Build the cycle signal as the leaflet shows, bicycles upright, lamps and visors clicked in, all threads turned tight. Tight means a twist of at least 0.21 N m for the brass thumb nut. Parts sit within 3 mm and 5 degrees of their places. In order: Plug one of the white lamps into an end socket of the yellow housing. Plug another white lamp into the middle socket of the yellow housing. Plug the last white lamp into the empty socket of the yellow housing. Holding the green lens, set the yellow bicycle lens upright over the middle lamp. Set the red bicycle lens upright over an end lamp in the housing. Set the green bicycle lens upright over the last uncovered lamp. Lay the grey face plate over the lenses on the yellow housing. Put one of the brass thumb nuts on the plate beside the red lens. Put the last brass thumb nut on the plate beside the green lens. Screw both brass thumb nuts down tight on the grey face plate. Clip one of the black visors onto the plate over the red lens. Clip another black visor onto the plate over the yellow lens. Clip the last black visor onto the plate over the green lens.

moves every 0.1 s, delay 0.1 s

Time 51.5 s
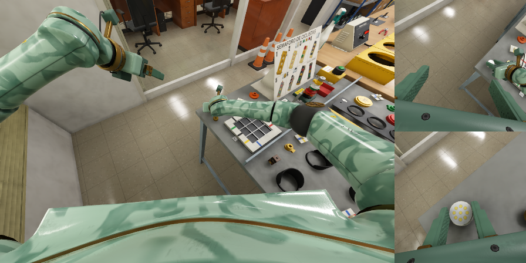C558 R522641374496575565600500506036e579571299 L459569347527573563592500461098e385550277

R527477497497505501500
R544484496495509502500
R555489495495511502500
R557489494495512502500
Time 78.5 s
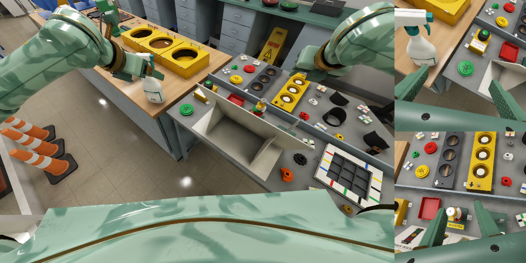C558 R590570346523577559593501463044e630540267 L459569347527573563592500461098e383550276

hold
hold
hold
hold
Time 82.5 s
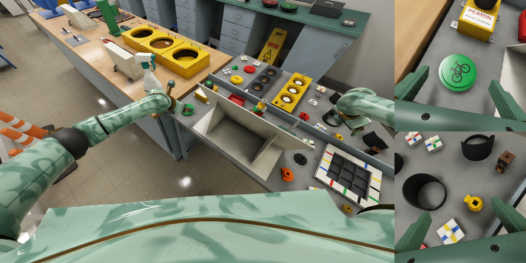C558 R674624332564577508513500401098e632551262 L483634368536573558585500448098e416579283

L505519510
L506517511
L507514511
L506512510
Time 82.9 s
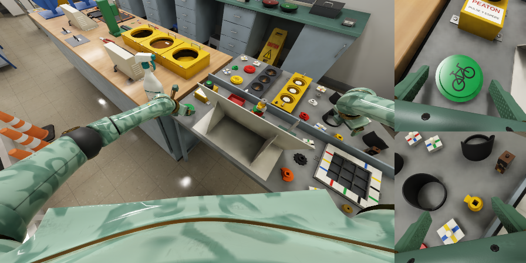C558 R674624332564577508513500401098e632551262 L485642373536573558585500448098e424580286

L503507506
hold
hold
hold
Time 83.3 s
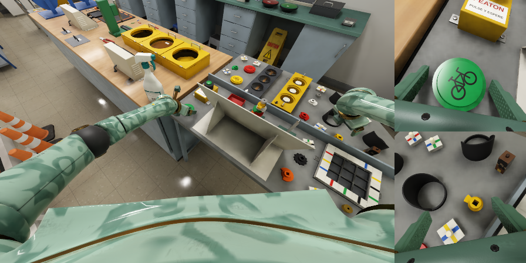C558 R674624332564577508513500401098e632551262 L486643375536573558585500448098e427580286

L500499500500501500460
L500499500500501500460
L500499500500500500460
L500500499500500500490
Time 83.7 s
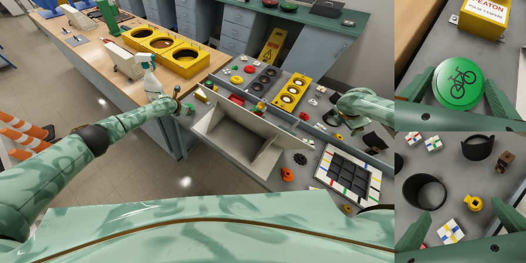C558 R674624332564577508513500401098e632551262 L486643375536573558585500447081e427580286

L500500499500500500490
L500500499500500500490
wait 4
L498488498
L495477495500499500500
L487469487500498500500e470499492
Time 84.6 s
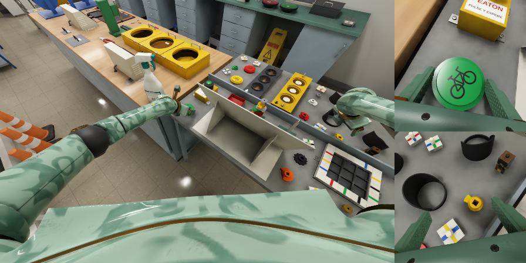C558 R674624332564577508513500401098e632551262 L486640374536573558585500447081e423579286

L479468478500497500500
L474467472500496500500
L473466470500496499500
L472466471500496499500
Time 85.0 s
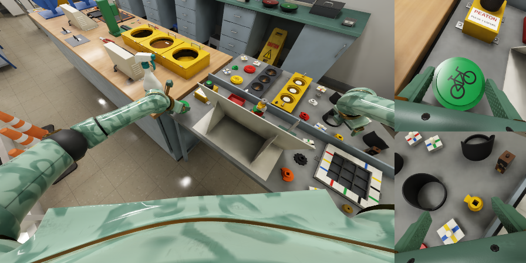C558 R674624332564577508513500401098e632551262 L477627365533573560588501452081e406578279

L473467471499496500500
L474468471499496500500
L475469473500497500500
L480476479500497500500
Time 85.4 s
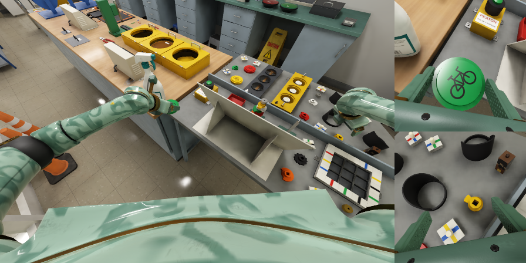C558 R674624332564577508513500401098e632551262 L466613353529573562590500457081e392573272

L486483486
L493491493
L498497497
hold
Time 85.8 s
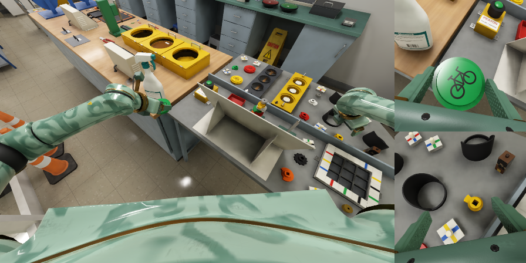C558 R674624332564577508513500401098e632551262 L461607347528573563591500459081e387570269

hold
B502501503
B506505513
B512509526
B517514538
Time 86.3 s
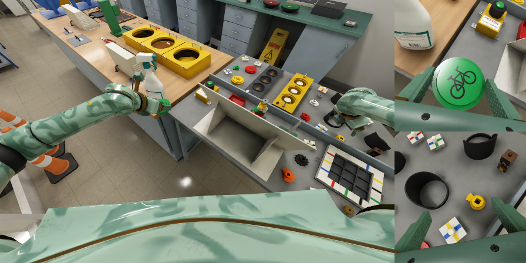C558 R674624332564577508513500401098e630551265 L461607348528573563591501459081e385570269

B522517546
B524519550
B523519550
B521517546
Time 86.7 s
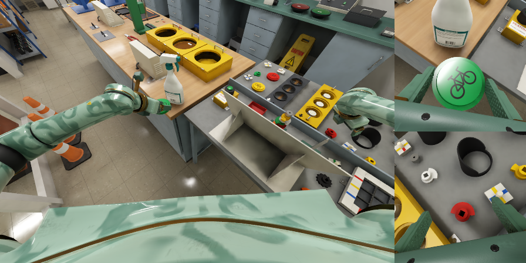C558 R674624332564577508513500401098e630551265 L461607347528573563591500459081e386570268

B518514538
B513510526
B506505513
B504502508
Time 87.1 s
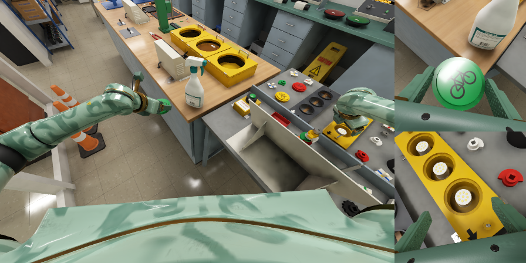C558 R674624331564576508513499401098e632551262 L461607347528573562591500459081e388570268

B507502513
B513505524
R498500503500500500500 B518508535
B523510543
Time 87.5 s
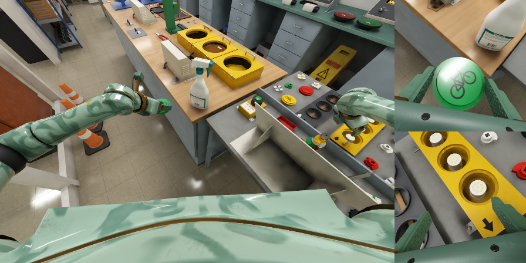C558 R674624332564577508513500401098e630551266 L461607347528573563591500459081e386570269

B525511547
R500499499 B525511548
B523511545
B521509539
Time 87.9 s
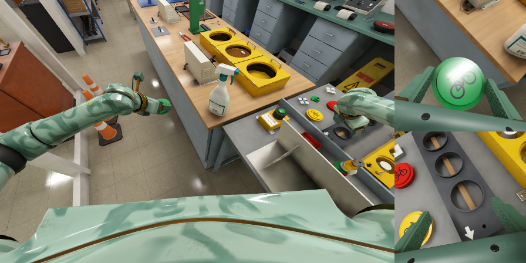C558 R674624332564577508513500401098e631551265 L461607347528573563591500459081e386570268

B517507531
B511505520
B505502509
hold
